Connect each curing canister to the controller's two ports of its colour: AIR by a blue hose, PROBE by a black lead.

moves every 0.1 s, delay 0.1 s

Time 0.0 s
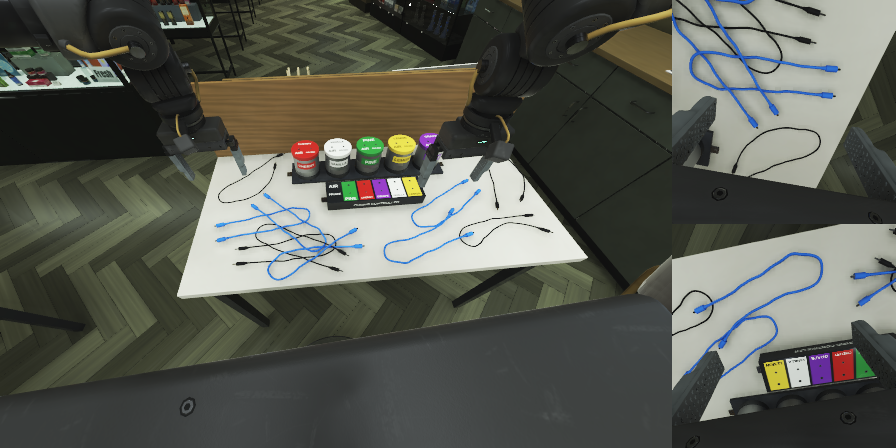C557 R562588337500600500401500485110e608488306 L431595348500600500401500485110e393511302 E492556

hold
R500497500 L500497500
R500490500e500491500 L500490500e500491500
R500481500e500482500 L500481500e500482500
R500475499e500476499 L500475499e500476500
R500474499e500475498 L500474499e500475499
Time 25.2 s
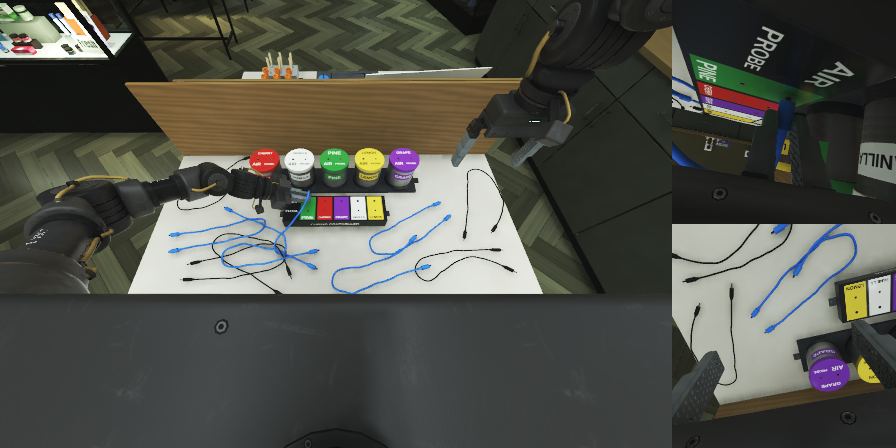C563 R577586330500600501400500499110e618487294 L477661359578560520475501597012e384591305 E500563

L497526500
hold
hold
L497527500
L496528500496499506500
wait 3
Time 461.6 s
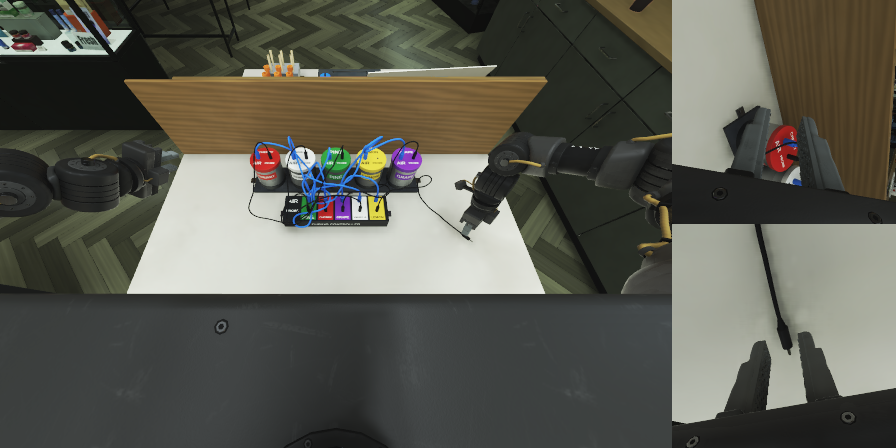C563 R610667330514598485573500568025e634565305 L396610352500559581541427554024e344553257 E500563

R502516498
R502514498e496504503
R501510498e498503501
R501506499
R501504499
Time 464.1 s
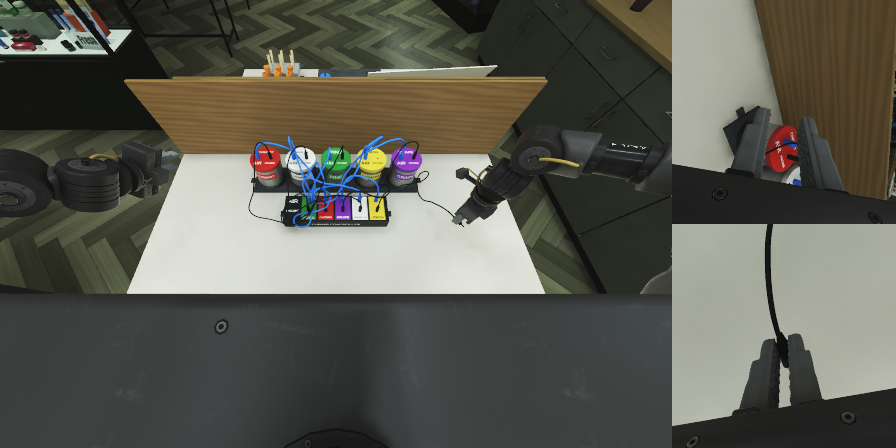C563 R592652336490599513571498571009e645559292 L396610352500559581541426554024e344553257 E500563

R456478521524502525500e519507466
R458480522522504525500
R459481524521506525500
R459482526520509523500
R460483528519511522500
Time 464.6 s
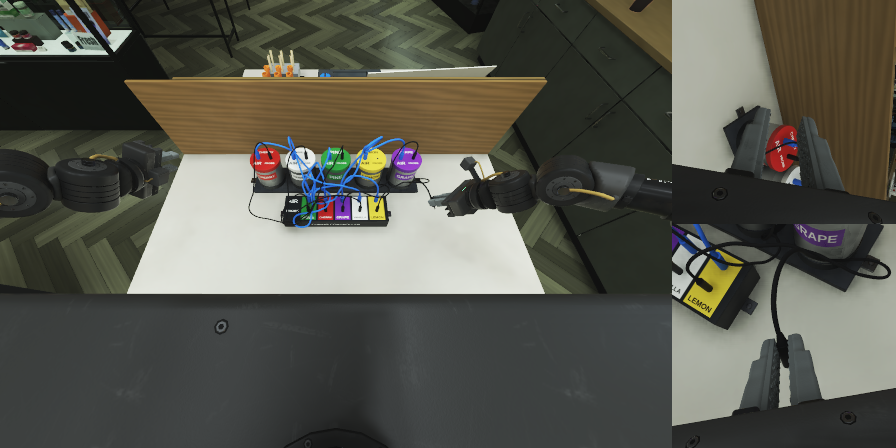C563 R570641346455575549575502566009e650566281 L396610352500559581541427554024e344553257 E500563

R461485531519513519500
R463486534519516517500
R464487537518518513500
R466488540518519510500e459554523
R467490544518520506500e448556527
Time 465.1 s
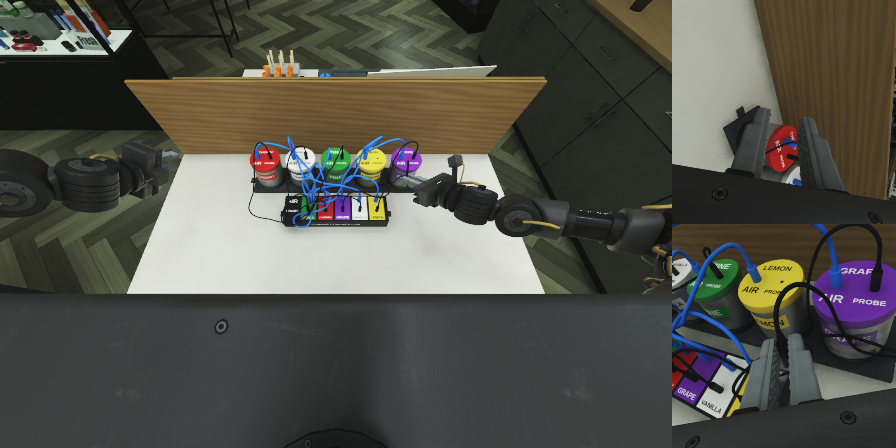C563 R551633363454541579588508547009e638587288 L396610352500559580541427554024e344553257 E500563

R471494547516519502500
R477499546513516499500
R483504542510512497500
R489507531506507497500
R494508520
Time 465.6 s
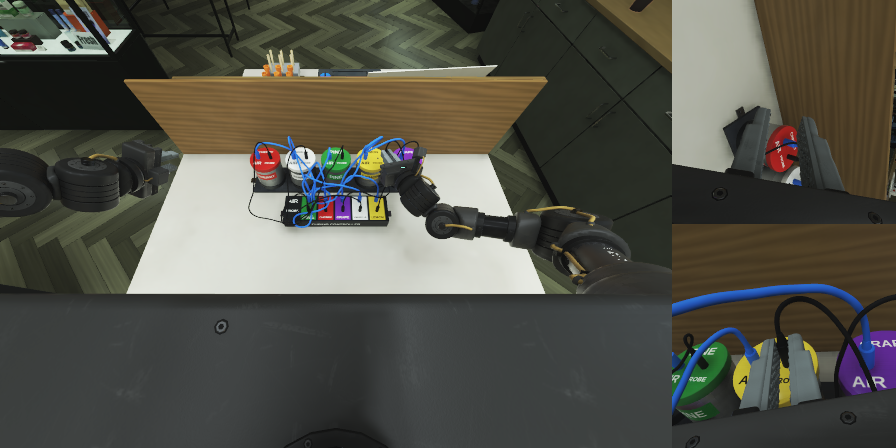C563 R539631385476520595597502524009e613605298 L396610352500559580541427554024e345553257 E500563

R499506509
R500503503500501500500
R500501500
hold
hold
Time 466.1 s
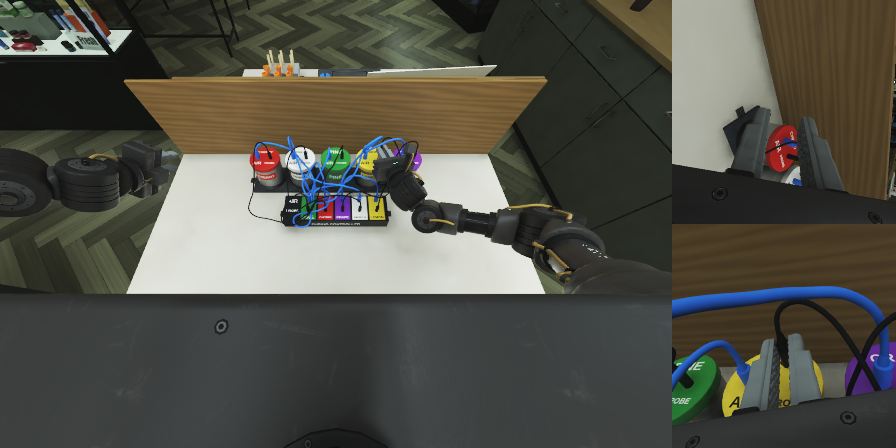C563 R537633389478519596598501522009e611606299 L396610352500559581541427554024e344553257 E500563

hold
R500501500
R499502500
R498503500499500500500
R498503500
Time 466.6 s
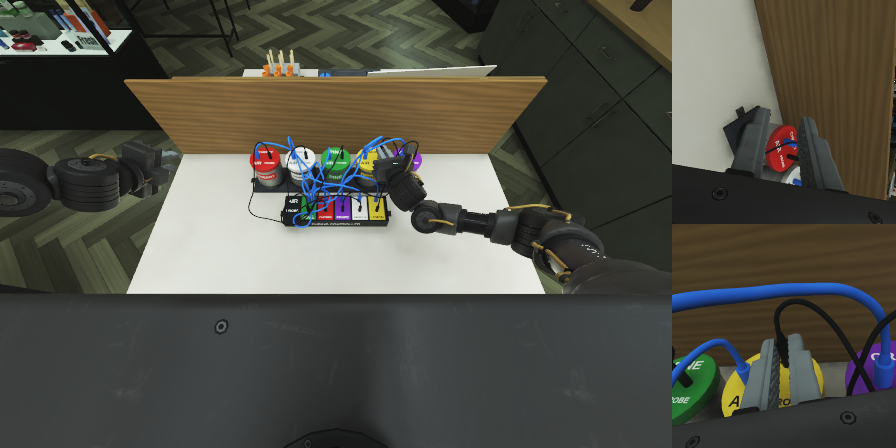C563 R537634389478520596598501522009e610606299 L396610352500559581541427554024e344553257 E500563

R499504500
R500506500
R500507500
R500506500
R500506500
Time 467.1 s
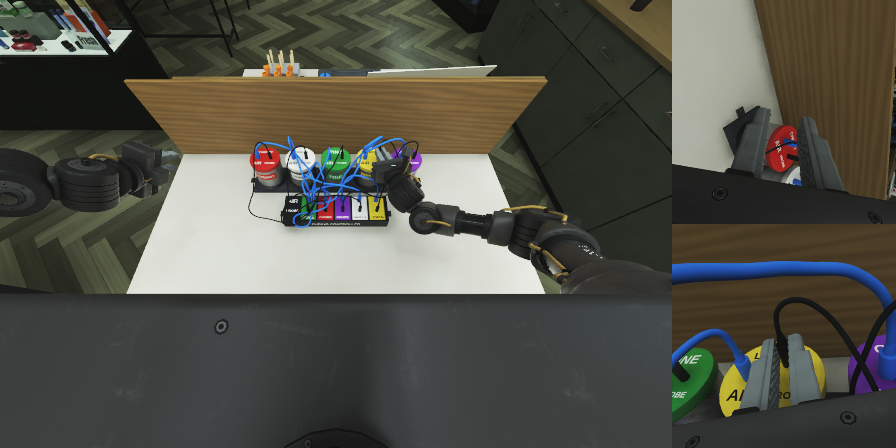C563 R537636389478520596598501522009e609607299 L396610352500559581541427554024e344553257 E500563

R500506500
R500506500
hold
hold
hold
R500506501499500499500
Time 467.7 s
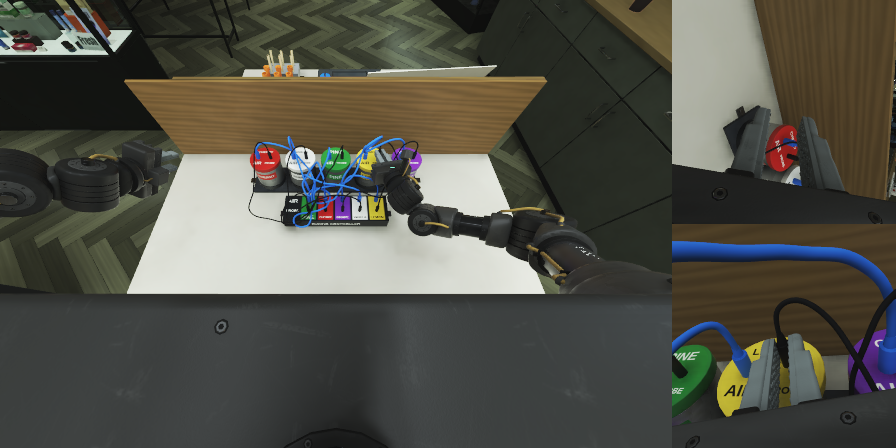C563 R537637389478519596598501522009e609608299 L396610352500559581541426554024e344553258 E500563

R500508501498500499500
R500510501
R500511501
R500511501498499499500
R500513501497499499500
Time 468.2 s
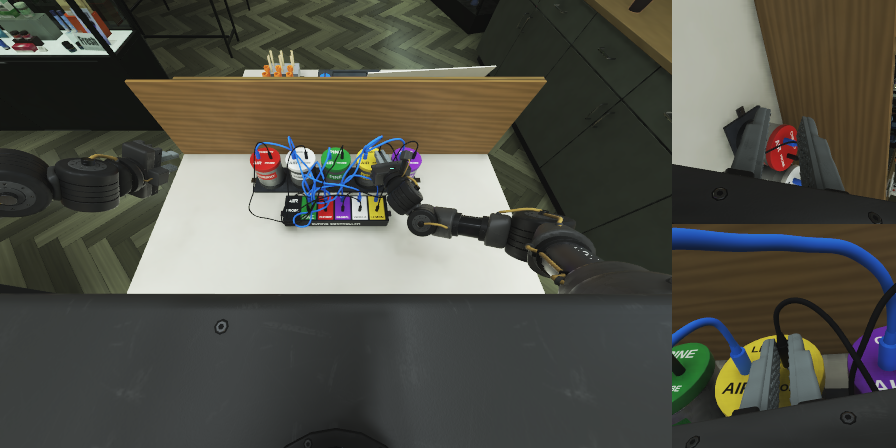C563 R537638389478519596598501522009e609608299 L396610352500559581541426554024e344553258 E500563

R500515501
R500516501
R500518501496500498500
R500520501495500498500
R500522501
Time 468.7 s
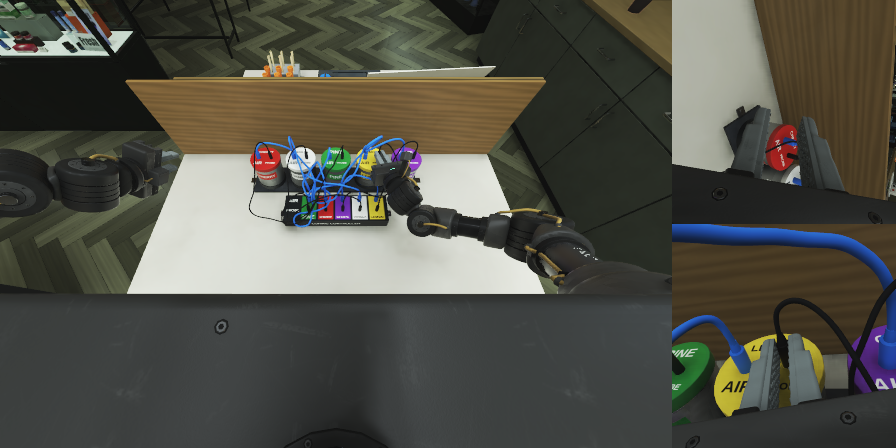C563 R537639390478518596598501522009e608609300 L396610352500559581541426554024e344553259 E500563

R500524501
R500523501494500498500
R500524501
R500526501
R501504504499500500500
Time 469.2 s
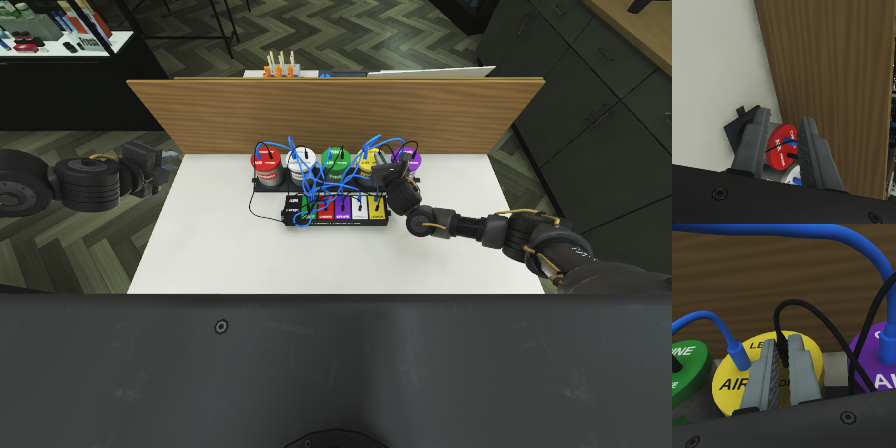C563 R537640391479519596598501521009e608609300 L396609352500559581541426553024e345553259 E500563

hold
hold
hold
hold
hold
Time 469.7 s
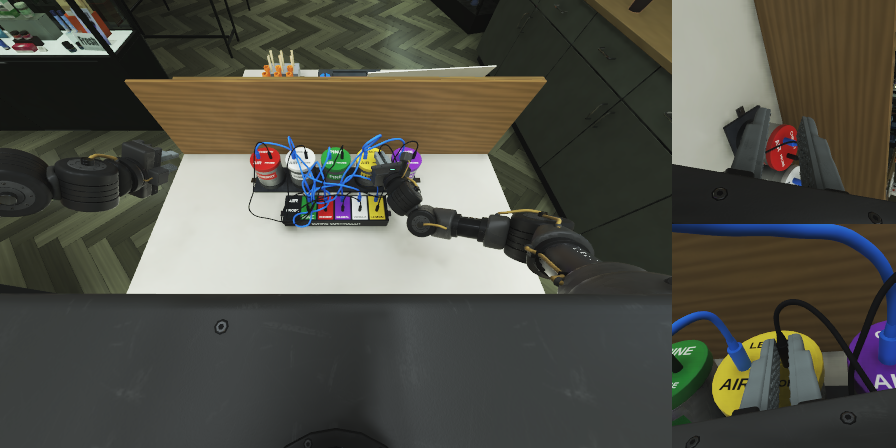C563 R537640389478519596598502522009e608609299 L396609352500559581541426554024e344553258 E500563

R500502504
R500500504
hold
hold
L500501501
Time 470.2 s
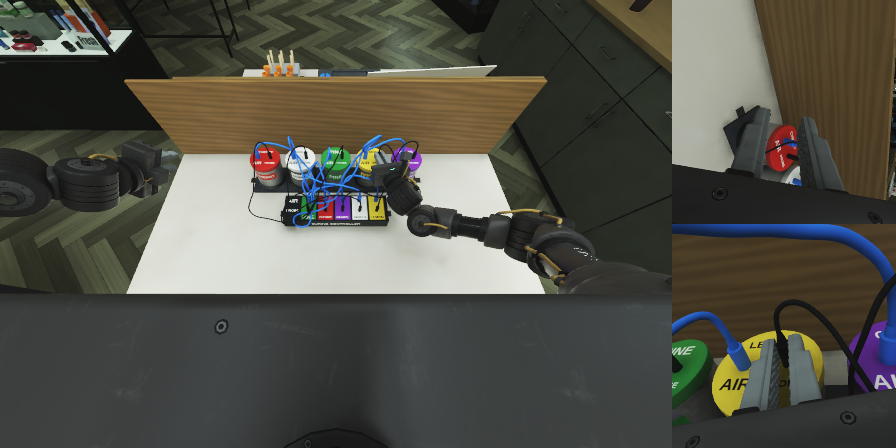C563 R537640389479520596598502522009e608609299 L396610352500559581541426554024e344553258 E500563

hold
hold
R500501501500500500500
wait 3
R500500500
hold
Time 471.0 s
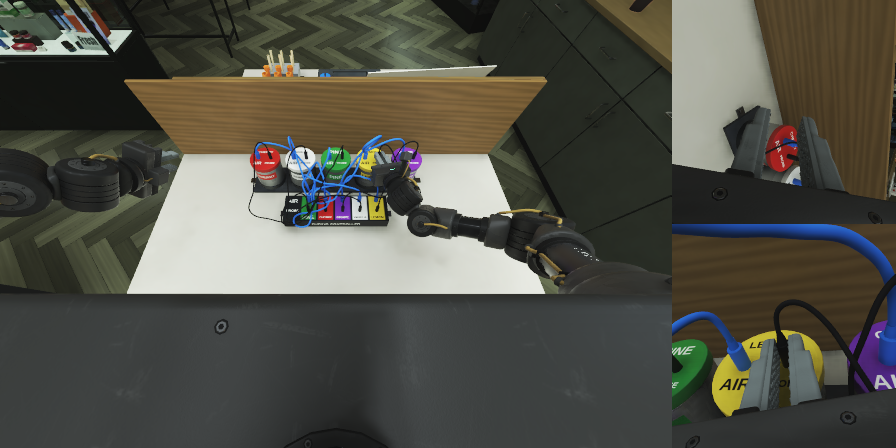C563 R537640389479520596598502522009e608609298 L396610352500559581541426554024e344553257 E500563

hold
hold
R500500500500500500515
hold
hold
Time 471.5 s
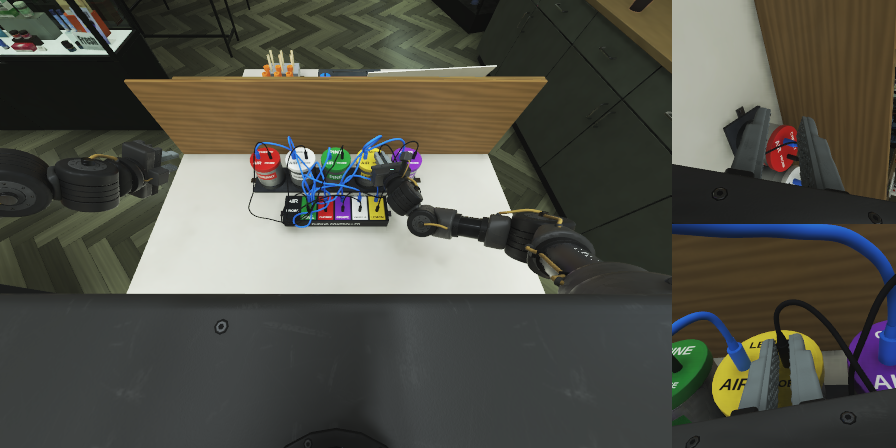C563 R537640389479520596598502522024e609609298 L396610352500559581541427554024e344553257 E500563

hold
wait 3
R501500499
R502496494501500500500
R504493486
R506489471
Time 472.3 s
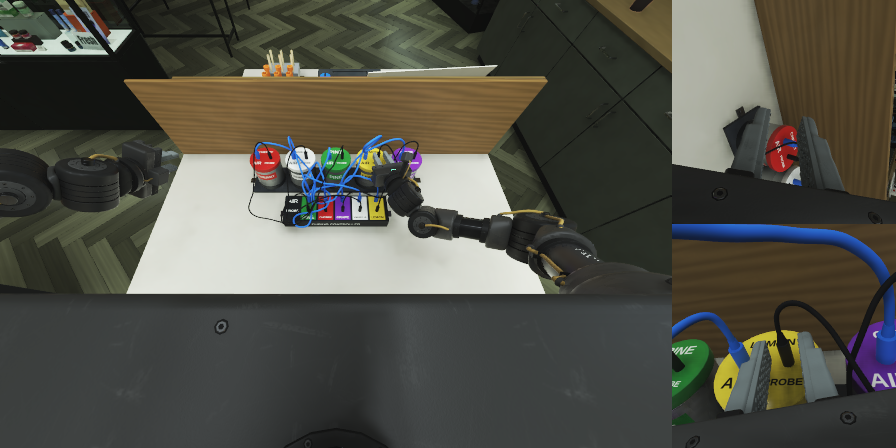C563 R538638386478520596598502522024e610609297 L396610352500559580541427554024e344553257 E500563

R509486457499499500500
R511485446497495501500
R514486442495492502500
R519487442493489502500e550473473
R525487445491486501500e557455474
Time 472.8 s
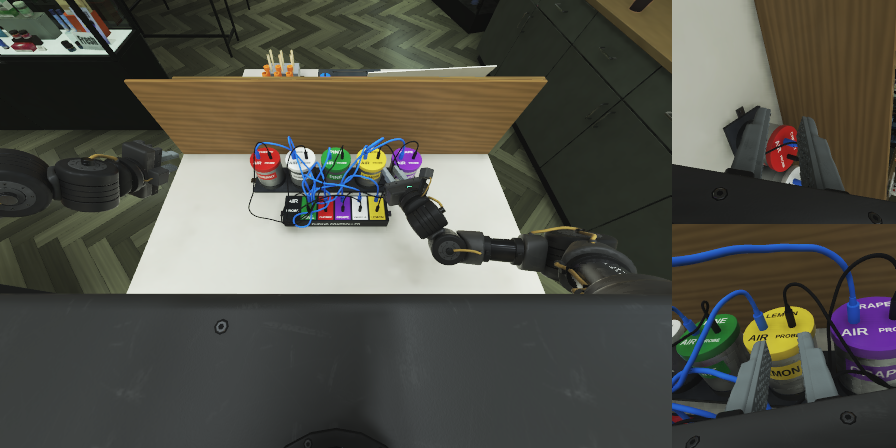C563 R544631360469526591595505531024e628604285 L396610352500559581541426554024e344553257 E500563

R533485456489486500500
R541484465488487499500
R549483478487492497500
R555482488488497495500
R559480500489503493500
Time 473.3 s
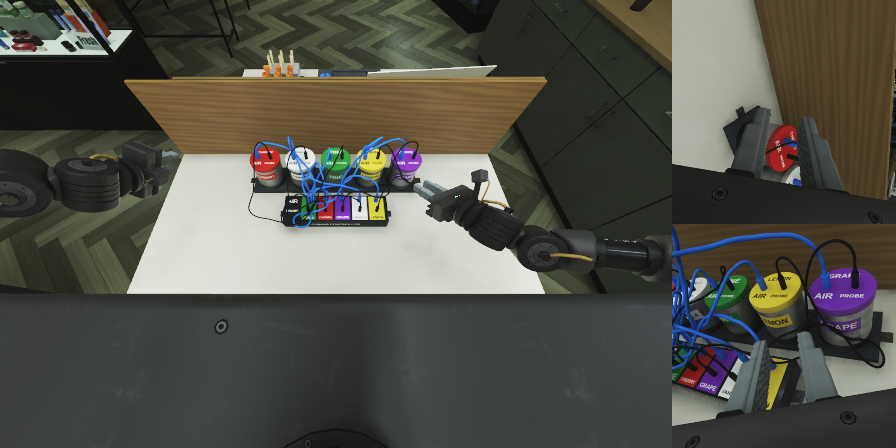C563 R565623345456544579589509545024e653571270 L396610352500559581541427554024e344553257 E500563

R561480508491509491500
R563480514493516490500
R561481516494520490500
R556482516496521491500
R549484514498520493500
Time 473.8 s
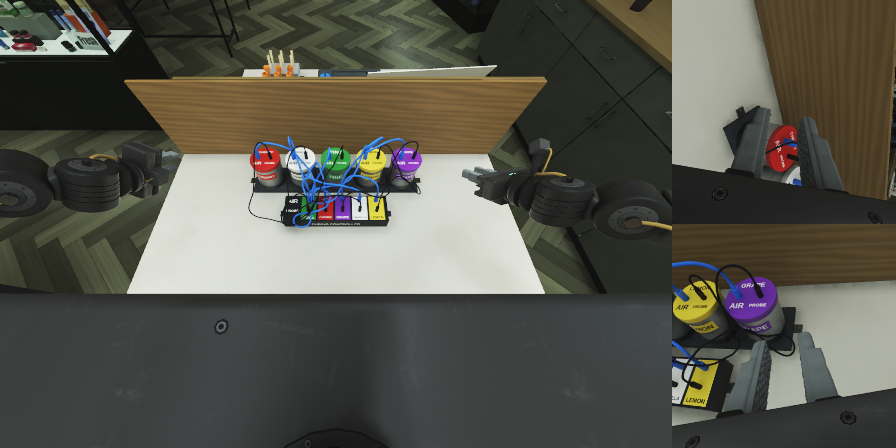C563 R596613351485558580598499519024e659555260 L396610352500559581541426554024e344553257 E500563

R535489509499515495500
R523493505499509497500
R511497502
hold
R500500500
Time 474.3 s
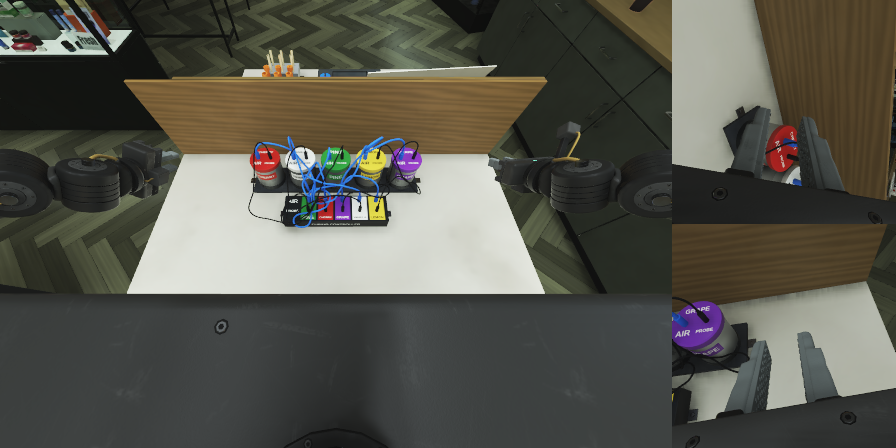C563 R606610353499559581600494505024e659553260 L396610352500559581541427554024e344553257 E500563

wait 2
L505502502500503502503
L510505504500507504500
L515509507500513508500
L519510510501519511500
L521511512502523514500
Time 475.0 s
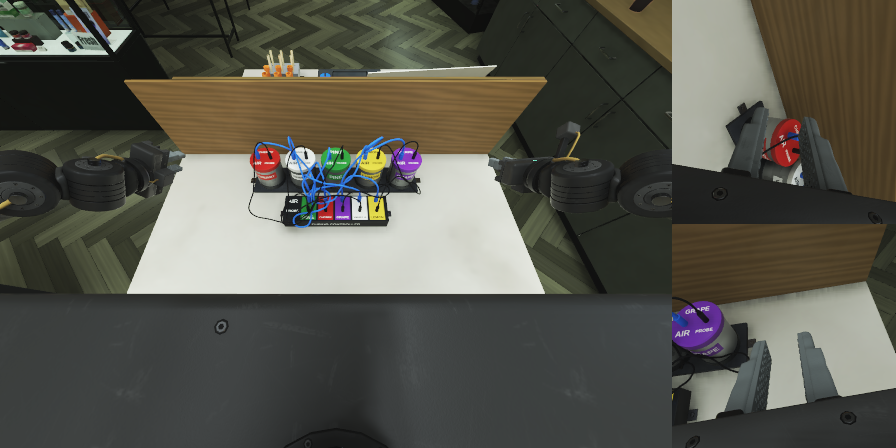C563 R606610353499559581600494505024e659553260 L401612354506560580554430548027e345555261 E500563

L521512513504524516500
L522512513506525517500
L521513513507524518500
L521513514509523518500
L522514515511523519500
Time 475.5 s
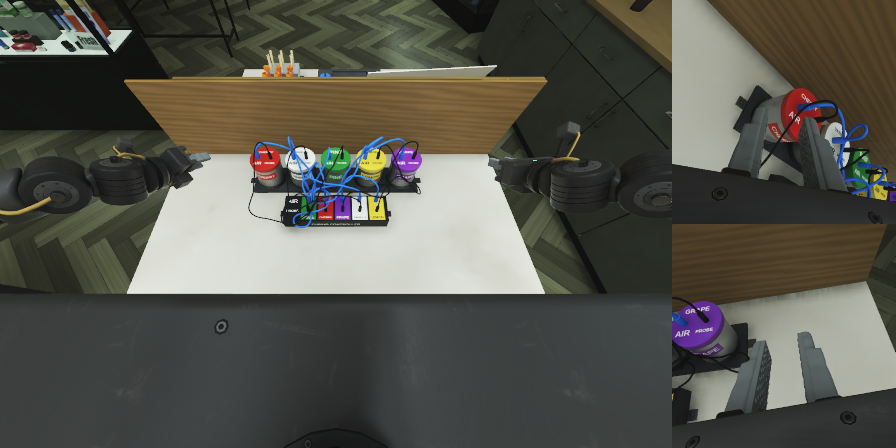C563 R606610353499559581600494505024e659553260 L412619361523557579585449513027e348561267 E500563

L522515516512522519500
L523517517513521519500
L524519519514520520500e514518523
L525521522514518519500
L524521524512514516500
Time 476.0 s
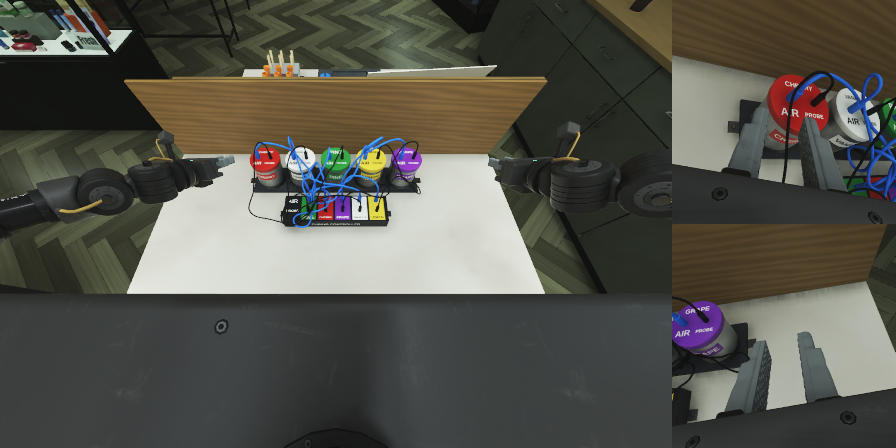C563 R606610353499559581600494505024e659553260 L423628370534550580594482471027e354570278 E500563

L522521525509510512500
L516516521505506507500
L509510515
L503505507
L501501502
